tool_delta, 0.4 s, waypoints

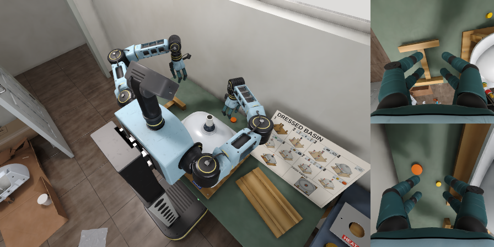R 209 883 703, -1 100 -2, -69 -2 -72, 45, tips 19 -31 131, 19 30 131, -19 30 131, -19 -30 131. L -90 748 886, 1 100 0, 54 -1 -84, 34, tips 19 25 131, 19 -25 131, -19 -25 131, -19 25 131. Base. Camera 1013, -6 81 58, 100 7 0

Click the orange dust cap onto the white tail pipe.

R484451574502500482501t500500500i500500500m500500500r500500500 L482455513501499480501t500500500i500500500m500500500r500500500 B500500500
